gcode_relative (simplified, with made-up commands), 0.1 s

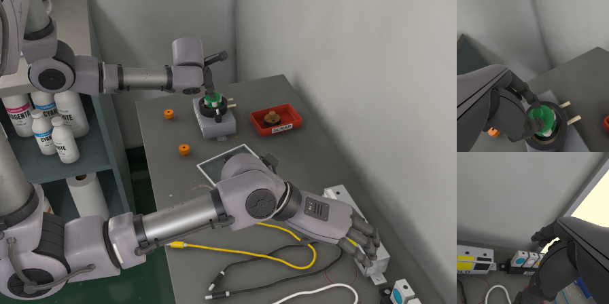R 494 -219 184, 30 -2 -95, 84 -47 27, 96, tips 15 -12 123, 26 105 124, 5 106 125, -16 106 122, -40 102 103. L 408 424 108, 26 -2 -97, -2 -100 2, 4, tips 15 -32 124, 21 -58 125, 5 -45 62, -12 -43 56, -28 -40 51. Base. Camera 207 -662 838, 16 73 -66, 97 -26 -5

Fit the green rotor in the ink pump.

T2 G91 G1 X-0.1 Y-0.3 Z-1.4 A0.0 B0.0 C-2.9 S0.0
